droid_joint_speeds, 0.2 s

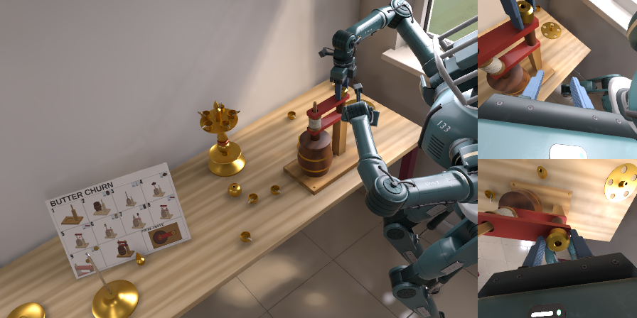R joints 133 51 -112 108 -62 94 77, 403 -235 1108, 0 0 -100, -42 -91 0, 50. L joints 106 29 -88 112 -56 51 -26, 340 -78 1110, -15 -70 -70, -97 23 -2, 52. Torso joints 373. Base. Camera 490 1153 2141, 17 -70 -70, -99 -12 -11

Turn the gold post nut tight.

[0.00, 0.00, 0.00, 0.00, 0.00, 0.01, -0.02, 0.91, 0.00, 0.00, 0.00, 0.00, 0.00, 0.00, 0.00, 0.52, 0.000, 0.000, 0.000, 0.00]
